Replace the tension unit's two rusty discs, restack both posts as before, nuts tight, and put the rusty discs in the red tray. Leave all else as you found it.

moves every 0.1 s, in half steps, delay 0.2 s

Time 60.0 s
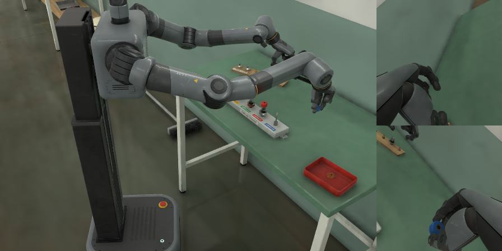C536 R619699553500600500565500576019t518527624i525564625m506561625r486543556e520656511 L602705648503600508401502513024t517482607i526426609m506456574r487460567e491677672

L446520589494482501500
L445520591494482501500
L445518591494480501500e435502538
L443518591494480501500
L443518591494482501500
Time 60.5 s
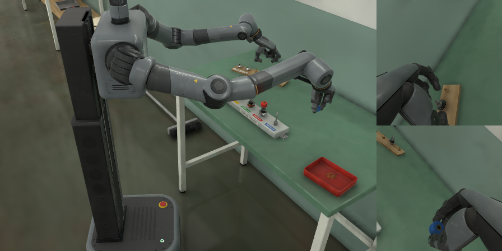C536 R619699552500600500565500576019t517527624i525564625m506561625r486543556e520656511 L589709670502600503400502498024t517482607i526426609m506456574r487460567e477681681

L443520591492482500500
L445520591492482500500
L445520591494482501500
L446518587496482499500
L456514569496486499500
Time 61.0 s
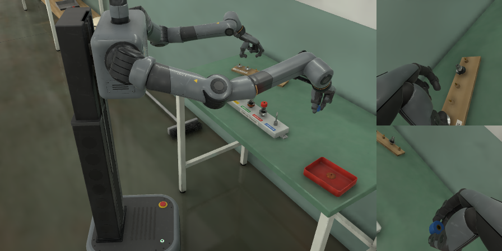C536 R619699552500600500565500576019t517527624i525564625m506561625r486543556e519656511 L572715697502600495402501479024t517482607i526426609m506456574r487460567e457681689

L470510547496490501500
L485504524
hold
hold
hold
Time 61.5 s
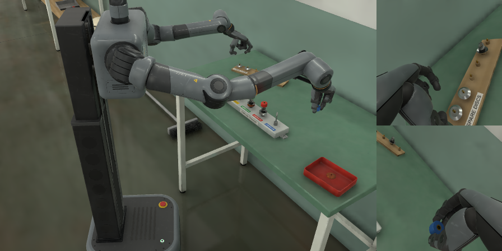C536 R619699553500600500565500576019t517527624i525564625m506561625r486543556e520656511 L564718710503600492405500469024t517482607i526426609m506456574r487460567e452681691

Rt500513497m500494497
L500500500
L502500498
hold
L500500498
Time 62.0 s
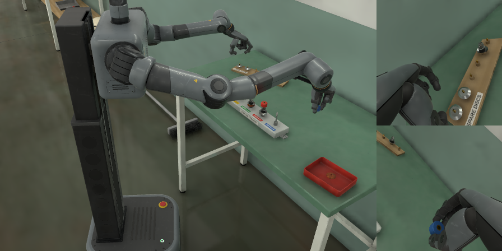C536 R619699552500600500565500576019t516527624i525563625m506560625r486543556e519656511 L564718710503600492405500469024t517482607i526426609m506456574r487460567e452681691

hold
hold
L498516500
L498532498
Rt502514496 L498546498
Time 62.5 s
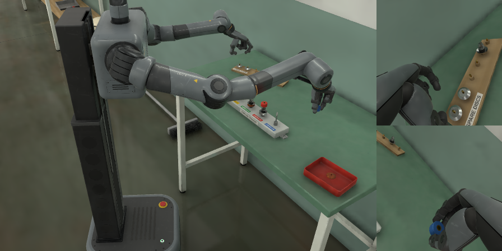C536 R619699552500600500565500576019t516527624i525563625m506560625r486543556e519656511 L564718710503600493405500469024t517482607i526426609m506456574r487460567e452681691

L498550500
L498552500
L500548500
L500536500
L500522500
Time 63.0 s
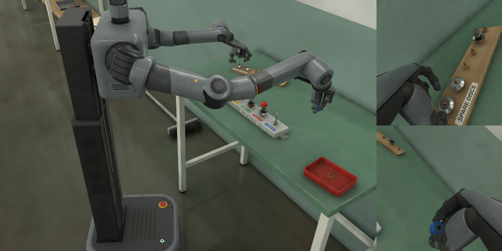C536 R619699552500600500565500576019t516527623i525563625m506560625r486543556e520656511 L563731710502600492405500469024t517482607i526426609m506456574r487460567e451684688

hold
L500502500
hold
Lt500495500i500505500
hold
Li500505500
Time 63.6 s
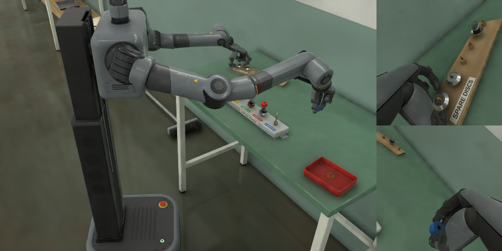C536 R619699552500600500565500576019t516527623i525563625m506560625r486543556e520656511 L564735710503600492405500469023t517481607i526427609m506456574r487460567e452686687

Lt500498500i500505500
Lt500498500i500505500
Lt500499500i500500501
Lt500500499i500501499r500500499
Lt500498499i500502498m500500497r500500497
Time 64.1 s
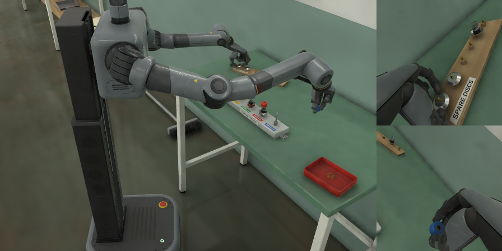C536 R619699552500600500565500576019t516527623i525563625m506560625r486543556e520656511 L564735710503600493405500469015t517477607i526434609m506456574r487460567e452686687

hold
Rt503514497i500491497 Lt500497500i499504499m500500497r500500497
Lm500500497r500500497
Lm500500497r500500497
Lm500500497r500500497
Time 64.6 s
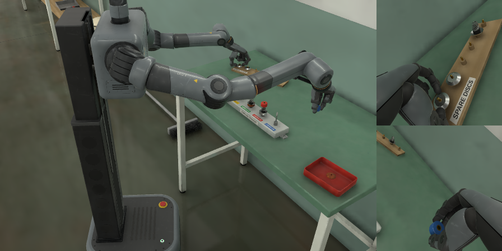C536 R619699552500600500565500576019t517526624i525563625m506560624r486543556e519656511 L564735710503600492405500469014t517476607i526433609m506456571r487460563e452686687

L500494500
L500478500m500500497r500499498
L500456498
L500440492
L503432476
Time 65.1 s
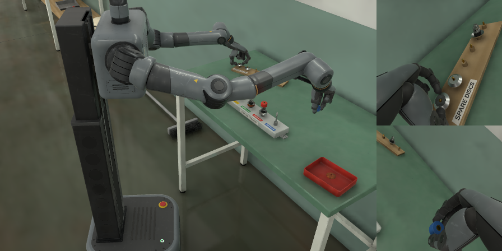C536 R619699552500600500565500576019t517526624i525563625m506560624r486543556e520656511 L564732710502600493405500469014t517475608i526434609m506456566r487459559e452685687

L508432451r500499499
L512442427500506500500
L516458409500512500500
L518472400500514500500
L517482395500514500500
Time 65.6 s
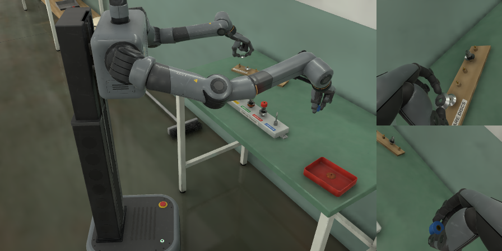C536 R619699552500600500565500576019t517526624i525563625m506560624r486543556e520656511 L566716697503600493404501472014t517475608i526434609m506456565r487458558e452683689

L517486395500512500500
L517486395500512500500
L519486396500512500500e535506487
L519486396498510502500
L519488396498510502500
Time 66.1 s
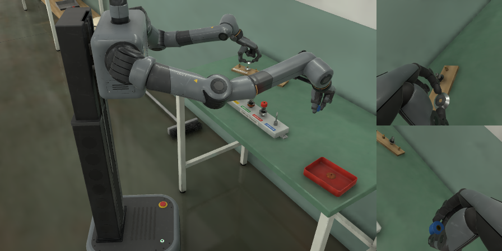C536 R619699552500600500565500576019t517526624i525563625m506560624r486543556e520656511 L570711669502600493401501484014t517475608i526434609m506456565r487458558e459685686

L517488395500512500500
Rt501514496m500495498 L517492395500512500500
L517496395498512500500
L519500396498510500500
L519502394500510500500
